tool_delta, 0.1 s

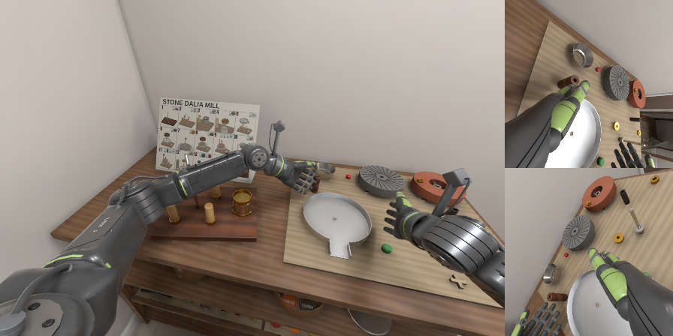R 289 377 378, -53 33 78, 80 51 32, 30, tips 56 104 74, 27 144 96, 4 153 102, -18 144 97, -40 123 85. L 208 381 464, 90 18 -41, -22 -63 -75, 29, tips 55 -104 74, 26 -144 97, 5 -153 102, -17 -145 97, -40 -123 85. Base. Head 28 36. Camera 525, 0 58 81, 100 0 0

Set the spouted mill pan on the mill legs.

R502498501495515509501t500500501i500500500m500500500r500500500l500500500 L500500500500500500499t500500500i501500500m500500500r500500501l500501501 B500500500
